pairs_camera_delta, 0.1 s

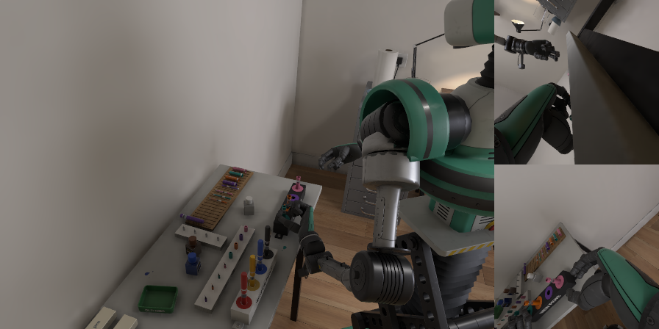R 282 2 1369, -71 59 -38, -51 -7 86, 26, tips 15 27 124, 24 67 125, 6 68 125, -10 40 67, -21 39 60. L 106 132 1200, -77 -54 34, -59 42 -69, 14, tips 17 -26 107, 17 -66 107, 6 -44 68, -10 -41 59, -22 -40 54. Base. Camera 840, 0 -84 -54

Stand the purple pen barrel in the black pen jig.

R: position x=+0 y=+0 z=+0 grip=+1 thumb thumb_x=+0 thumb_y=+0 thumb_z=+0 index index_x=+0 index_y=+0 index_z=+0 ring ring_x=+0 ring_y=+0 ring_z=+0 little little_x=+0 little_y=-1 little_z=-1 | L: grip=-1 thumb thumb_x=+0 thumb_y=-1 thumb_z=-1 index index_x=+0 index_y=+0 index_z=+0 middle middle_x=+0 middle_y=+0 middle_z=+5 ring ring_x=+0 ring_y=+1 ring_z=+6 little little_x=+1 little_y=+1 little_z=+3 | base forward=+0 left=+0 turn_left=+0.0
